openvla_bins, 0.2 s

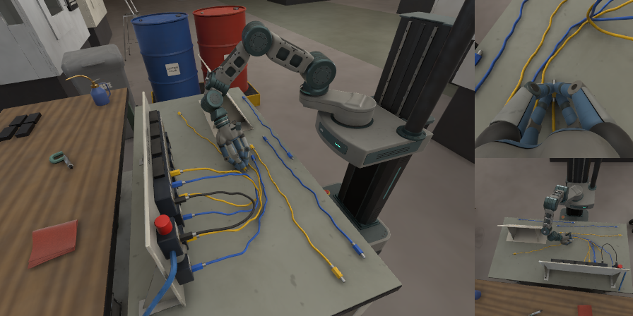R 20 18 909, 45 89 12, -87 40 30, 8, tips 0 -9 159, 11 0 160, 0 19 162, -18 0 162. Base. Camera 632, -6 -76 -65

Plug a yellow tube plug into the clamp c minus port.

128 125 125 128 128 128 0 128 131 126 122 128 125 128 122 125 133 128 125 128 128 128
